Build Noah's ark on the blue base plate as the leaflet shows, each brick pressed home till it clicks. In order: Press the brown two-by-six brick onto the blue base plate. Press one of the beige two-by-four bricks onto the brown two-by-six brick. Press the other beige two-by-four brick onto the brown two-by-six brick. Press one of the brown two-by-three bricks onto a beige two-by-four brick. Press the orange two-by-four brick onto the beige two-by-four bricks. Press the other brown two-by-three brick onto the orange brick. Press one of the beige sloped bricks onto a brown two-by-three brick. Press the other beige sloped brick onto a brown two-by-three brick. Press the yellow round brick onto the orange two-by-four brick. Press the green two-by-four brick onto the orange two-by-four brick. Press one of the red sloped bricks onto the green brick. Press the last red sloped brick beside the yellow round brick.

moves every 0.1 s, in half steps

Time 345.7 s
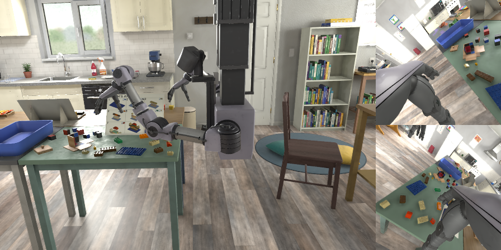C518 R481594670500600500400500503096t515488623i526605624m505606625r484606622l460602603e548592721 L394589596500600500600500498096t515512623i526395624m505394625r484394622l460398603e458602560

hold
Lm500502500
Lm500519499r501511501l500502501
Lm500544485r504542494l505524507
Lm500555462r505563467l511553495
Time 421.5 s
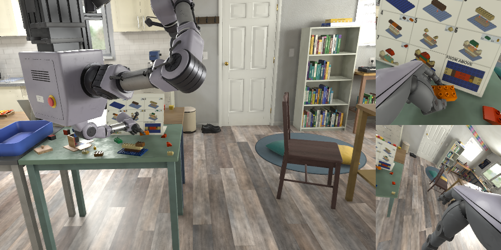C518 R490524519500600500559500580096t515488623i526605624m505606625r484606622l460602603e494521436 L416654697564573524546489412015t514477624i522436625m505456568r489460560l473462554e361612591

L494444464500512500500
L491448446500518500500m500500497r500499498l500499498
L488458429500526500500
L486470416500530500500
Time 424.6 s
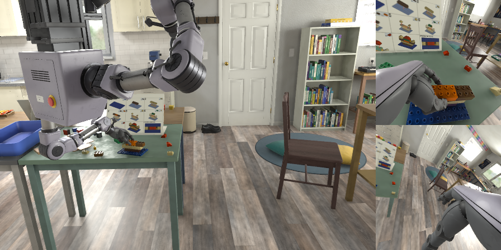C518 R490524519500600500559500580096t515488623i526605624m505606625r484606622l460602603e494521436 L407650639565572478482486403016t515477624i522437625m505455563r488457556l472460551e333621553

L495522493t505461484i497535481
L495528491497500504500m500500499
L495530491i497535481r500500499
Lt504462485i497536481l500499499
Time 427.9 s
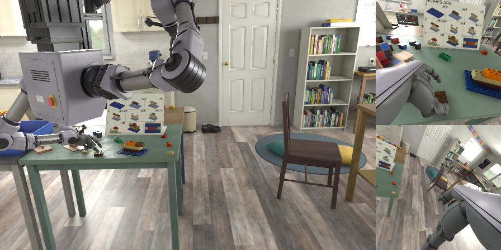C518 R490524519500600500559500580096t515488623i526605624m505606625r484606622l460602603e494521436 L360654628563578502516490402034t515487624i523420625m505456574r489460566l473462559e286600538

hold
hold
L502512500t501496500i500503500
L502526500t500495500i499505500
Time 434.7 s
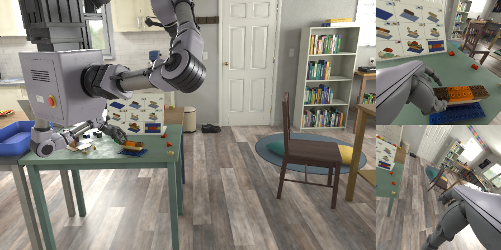C518 R490524519500600500559500580096t515488623i526605624m505606625r484606622l460602603e494521436 L395647642559578479480489403023t514481624i523428625m505456565r488458557l472460552e319619559

L484476497500488500500i501490500m500502507r500501506l501502506
L476478496500482498500m500500506r500501506l500502505
L466484494500474498500m500500504r500501505l500501504
L459490493500468498500i500499500m500499503r500501504
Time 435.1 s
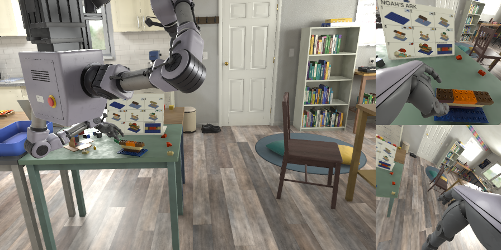C518 R490524519500600500559500580096t515488623i526605624m505606625r484606622l460602603e494521436 L389642642562577489496489401033t514487624i523420625m505457572r489459564l473463558e315618555

L457494491500464498500m500500502l500500502
L457498493500464498500
L455498492500462498500
L455500492500464500500
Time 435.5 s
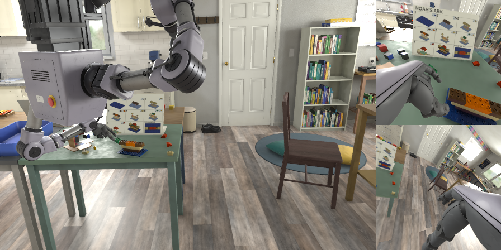C518 R490524519500600500559500580096t515488623i526605624m505606625r484606622l460602603e494521436 L381642641564577504519489402034t514488624i523420625m505457574r489460566l473463559e313616545

L457502493500464500500
L457502493500462498500
L457504491500464498500
L457504493500464498500
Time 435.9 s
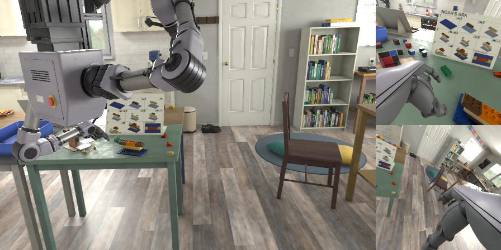C518 R490524519500600500559500580096t515488623i526605624m505606625r484606622l460602603e494521436 L370642640561576523547489413034t514488624i523420625m505457574r489460566l473463559e313615536

L457506493500464498500
L459506493502464500500
L459508493502462500500
L459510493500462498500
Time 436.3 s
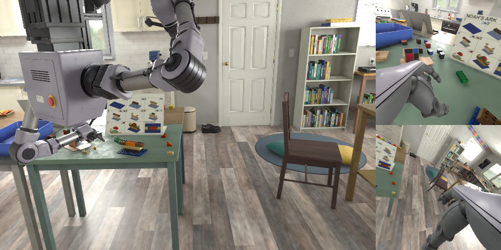C518 R490524519500600500559500580096t515488623i526605624m505606625r484606622l460602603e494521436 L360643639553575540569489429034t514488624i523420625m505457574r489460566l473463559e314613530

L459512493500464498500
L456512495502464500500
L458512495502464500500
L460512495502464500500
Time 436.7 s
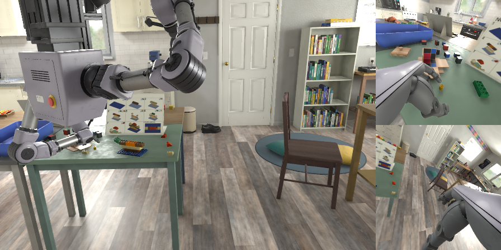C518 R490524519500600500559500580096t515488623i526605624m505606625r484606622l460602603e494521436 L351646638541574553585489449034t514488624i523420625m505457574r489460566l473463559e314612528

L459516493500462500500
L461516493500462498500
L460518495502464498500
L460520495502466500500
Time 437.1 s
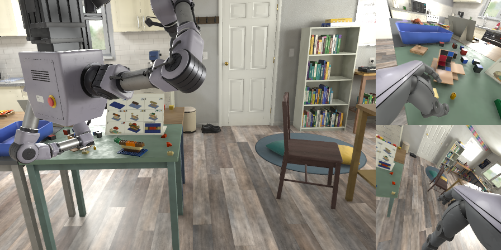C518 R490524519500600500559500580096t515488623i526605624m505606625r484606622l460602603e494521436 L341650637526573563596488474034t514488624i523420625m505457574r489460566l473463560e315613529

L466522496500472502500
L476520498500478500500
L484518499500484500500
L492514499500492500500
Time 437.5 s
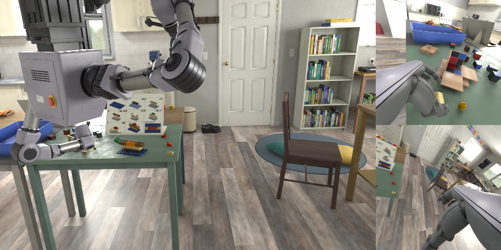C518 R490524519500600500559500580096t515488623i526605624m505606625r484606622l460602603e494521436 L336654637516573566599489488034t514488624i523420625m505457574r489460566l473463560e315614531

L498508500
hold
hold
hold
L500512500500498500500t501496500i500503500
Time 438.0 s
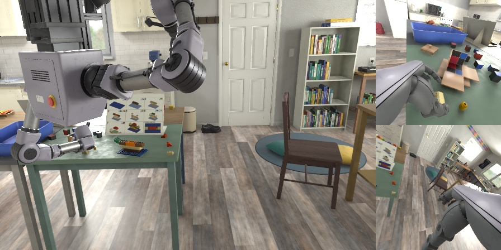C518 R490524519500600500559500580096t515488623i526605624m505606625r484606622l460602603e494521436 L336654637516573566599489489034t514488624i523420625m505457574r489460566l473463560e315614531

L500526500t501495500i500505500
L500530500
L500528498t500496500i500505500
L500522498t500496500i500504500
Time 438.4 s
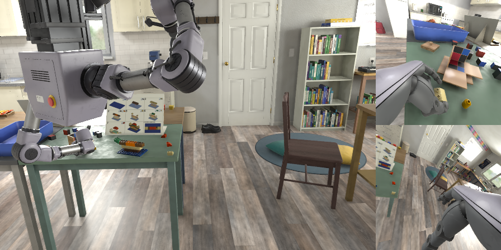C518 R490524519500600500559500580096t515488623i526605624m505606625r484606622l460602603e494521436 L336660637515573567599489490026t515483624i523425625m505457574r489460566l473463560e316614531

L500514500i500504500
Lt500496500i500504500
Lt500496500i500504500
Lt500496500i500504500
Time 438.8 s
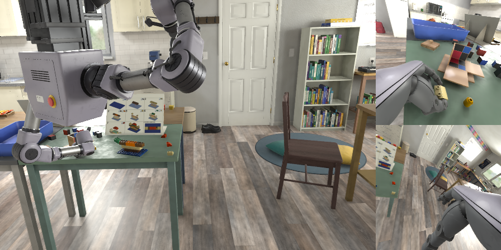C518 R490524519500600500559500580096t515488623i526605624m505606625r484606622l460602603e494521436 L336662637515573567599489490019t515478624i522430625m505457574r489460566l473463560e316614532

Lt500496500i500504500
Lt500496500i500504500
Lt500499500i500502500
Lt500495499i499505499m500500499r500500499l500500499
Lt500490498i499510497m500500497r500500497l500500497
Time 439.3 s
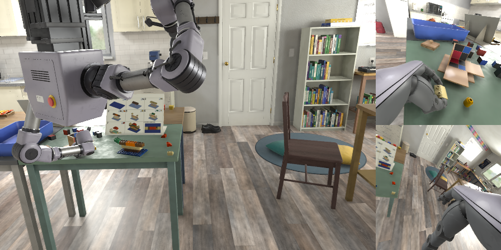C518 R490524519500600500559500580096t515488623i526605624m505606625r484606622l460602603e494521436 L336662637515573566599489490016t515476624i522433626m505457574r489460566l473463559e316614532

Lt501489498i499511497
L502488500500502500500t501488497i499512496m500500497r500500497
L504474501500504500500t502488497i499511497m500500497r500500497l500500498
L510466502500510500500m500500497l500500498
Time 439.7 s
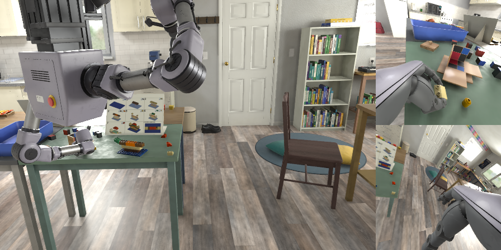C518 R490524519500600500559500580096t515488623i526605624m505606625r484606622l460602603e494521436 L336659637516573566599489488014t514475624i522434625m505457570r489460562l473463556e316614531

L518464503500516500500m500500497r500500497l500500498
L526466504500524500500i499512497m500500497r500499497l500500498
L534468506500532500500
L536474506500534500500m500500497r500499498l500499498
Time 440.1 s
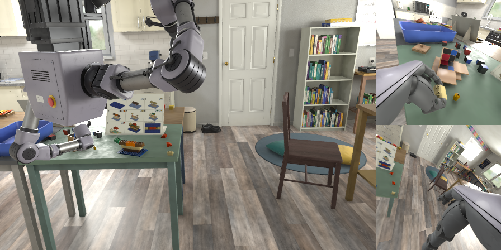C518 R490524519500600500559500580096t515488623i526605624m505606625r484606622l460602603e494521436 L342652637527573562595489472014t514474624i522434626m505457566r488459558l473463554e315613529

L537476506502536500500
L539478507502538500500t503489498m500499498r500499498l500499498
L539478507500538500500
L539480509500538500500
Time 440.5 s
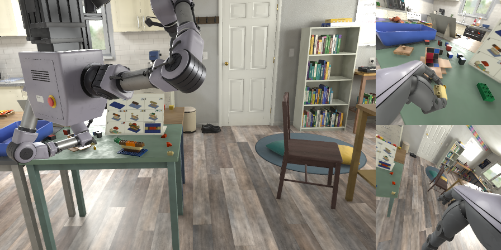C518 R490524519500600500559500580096t515488623i526605624m505606625r484606622l460602603e494521436 L351647638543573553584489447015t515475624i522434626m505456564r488458556l473461552e313612528

L539482509500538500500m500499499r500499499l500499499
L539482509500538498500
L539484509500536498500
L539486509500536500500
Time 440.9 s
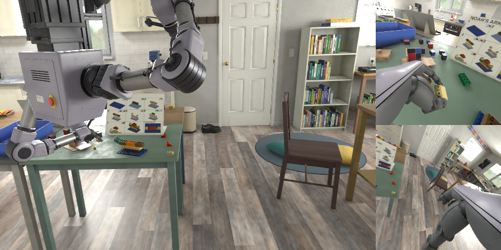C518 R490524519500600500559500580096t515488623i526605624m505606625r484606622l460602603e494521436 L360643640556573539566489426015t515475624i522434626m505455563r488457555l472460551e310612531

L541486509500538500500
L541486509500538500500
L539488509500538500500
L541488509500538500500
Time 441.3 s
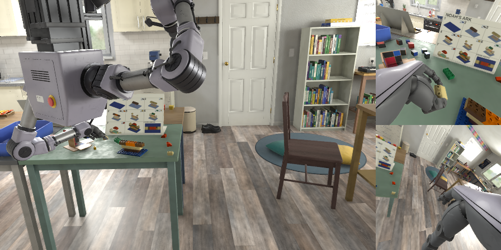C518 R490524519500600500559500580096t515488623i526605624m505606625r484606622l460602603e494521436 L368641641563573525547489412015t515475624i522434626m505455563r488457555l472460551e306613538

L541490509500536500500
L543492509500538500500
L541492509498538500500
L541494511498538500500
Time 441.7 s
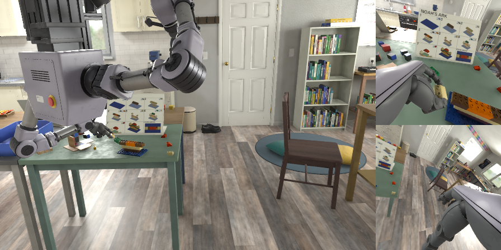C518 R490524519500600500559500580096t515488623i526605624m505606625r484606622l460602603e494521436 L377639642568573506521489403015t515475624i522434626m505455563r488457555l472460551e304613548

L543496511500538500500
L541498509500536500500
L539498509500534500500
L535502508500532500500
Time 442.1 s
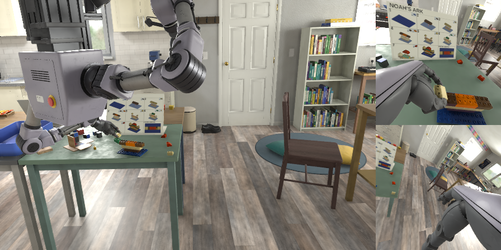C518 R490524519500600500559500580096t515488623i526605624m505606625r484606622l460602603e494521436 L387638643566573485491489401015t515475624i522434626m505455563r488457555l472460551e305614560

L531508507500528500500
L524514504500520500500
L514518502500512500500
L506520501
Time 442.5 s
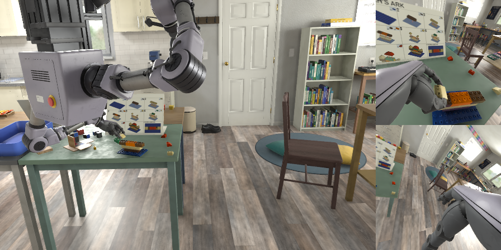C518 R490524519500600500559500580096t515488623i526605624m505606625r484606622l460602603e494521436 L392640644564573476476489404015t515475624i522434626m505455563r488457555l472460551e308615566

L502514500
L500508500
hold
hold
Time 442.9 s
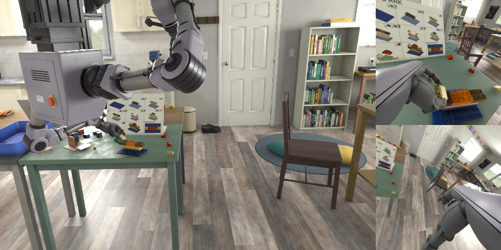C518 R490524519500600500559500580096t515488623i526605624m505606625r484606622l460602603e494521436 L392643644563573475475489404015t515475624i522434626m505455563r488457555l472460551e309615565

hold
L501502494498498500500
L499504492496496501500
L499504494
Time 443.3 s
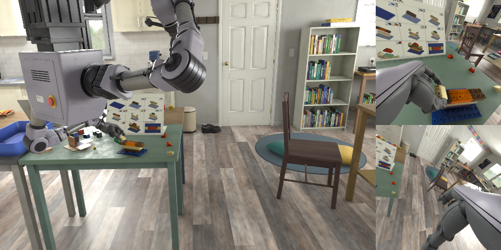C518 R490524519500600500559500580096t515488623i526605624m505606625r484606622l460602603e494521436 L393643643564573475476488404015t515475624i522434626m505455563r488457555l472460551e309616564

L500506498
L500510500
L500510500
L500506500
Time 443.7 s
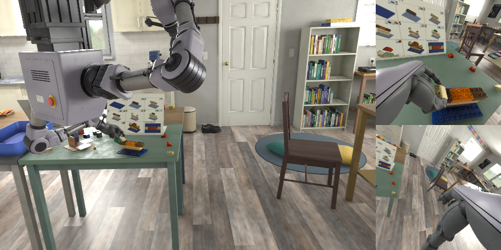C518 R490524519500600500559500580096t515488623i526605624m505606625r484606622l460602603e494521436 L393645643563573475476487404015t515475624i522434626m505455563r488457555l472460551e310616564

hold
hold
L498508498500498500500t503482495i499517494r500500501
L499512496500496500500t503476493i498522491
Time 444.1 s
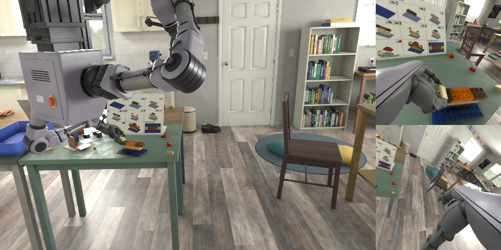C518 R490524519500600500559500580096t515488623i526605624m505606625r484606622l460602603e494521436 L392645643564573476477488403015t516475624i522435625m505455563r488457556l472460551e310616563

L499516496i498523491l500499500
L497518495498498502500t503475492
L497516495
hold
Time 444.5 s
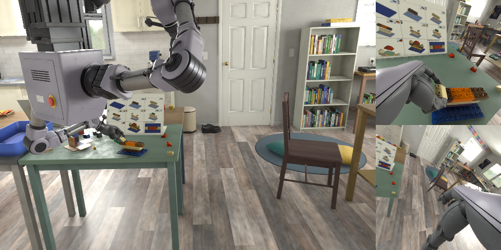C518 R490524520500600500559500580096t515488623i526605624m505606625r484606622l460602603e494521436 L393646643564573476478487403014t515474624i522435625m505455563r488457556l472460551e310616562

L498506498
L498502498
L500500498
L500502500
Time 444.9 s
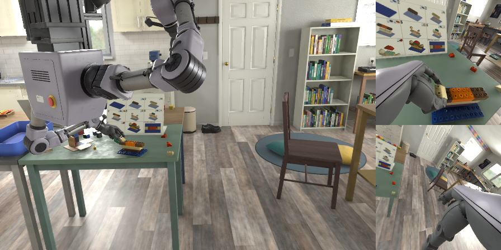C518 R490524519500600500559500580096t515488623i526605624m505606625r484606622l460602603e494521436 L392646643564573476478487403014t515474624i522435625m505455563r488457556l472460551e310616562

L500502500
hold
Lt505473491i498526489
L498506498t505470490i498528488
L499512496500498500500t505470489i498529487
L497516495
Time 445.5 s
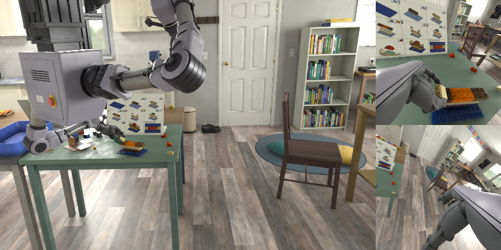C518 R490524520500600500559500580096t515488623i526605624m505606625r484606622l460602603e494521436 L392646643565573477479487403014t515474624i522435625m505455563r488457556l472460551e311616562

L497520493498498502500
hold
Lt503470489
L499508496
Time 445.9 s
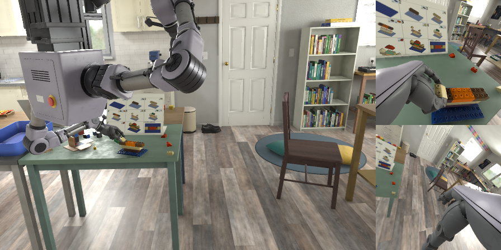C518 R490524520500600500559500580096t515488623i526605624m505606625r484606622l460602603e494521436 L392646643565572477479487403014t515474624i522435625m505455563r488457556l472460551e310616561

L498502498500500502500
L500502498
L500502498
hold
hold
